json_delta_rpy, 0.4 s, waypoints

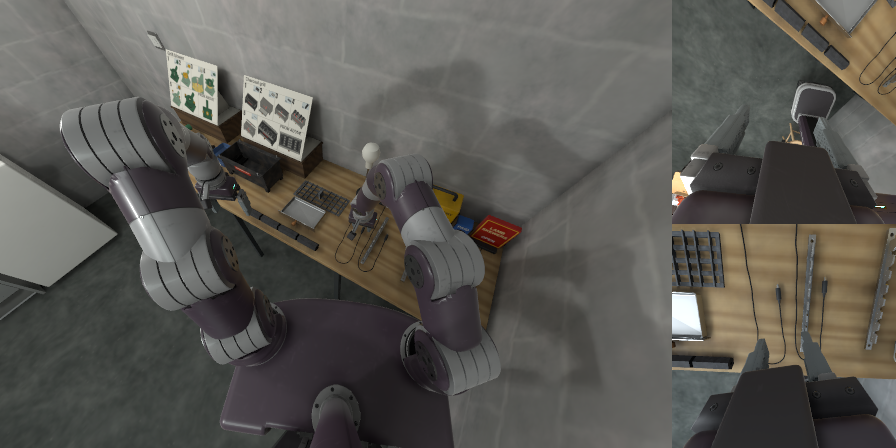R 504 -41 173, 25 -7 -97, -20 -98 1, 48. L 392 379 372, 0 0 -100, 0 -100 0, 94. Base. Camera 13 10 934, 54 6 -84, 11 -99 0

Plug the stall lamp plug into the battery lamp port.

{"right": {"position": {"x": 70.7, "y": -9.9, "z": -118.0}, "rotation": {"roll": -1.0, "pitch": -7.4, "yaw": -5.0}, "grip": 0.38}, "left": {"position": {"x": 0.0, "y": 0.0, "z": -0.1}}, "base": {"forward": 0.0, "left": 0.1, "turn_left": 0.0}}
